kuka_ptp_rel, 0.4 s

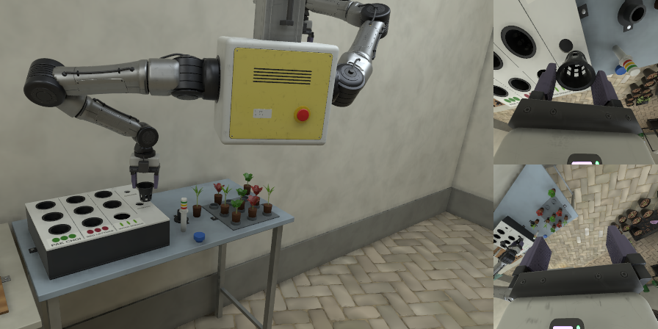R joints 131 37 -112 83 121 -98 41, 545 -248 654, 0 0 -100, 0 -100 0, 94. L joints 68 86 -120 141 43 -61 63, 208 359 183, 1 0 -100, -9 -100 0, 60. Torso joints 508. Base. Camera -1066 306 706, 92 -22 -33, -20 -98 7

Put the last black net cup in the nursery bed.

R: PTP_REL {A1 -0.08, A2 0.05, A3 -0.04, A4 0.08, A5 -0.09, A6 0.12, A7 0.00}
L: PTP_REL {A1 -1.19, A2 14.74, A3 -3.93, A4 -0.47, A5 -1.83, A6 7.77, A7 -12.91}
L: GRIP(58.5)
SET_torso({t1 1.4})
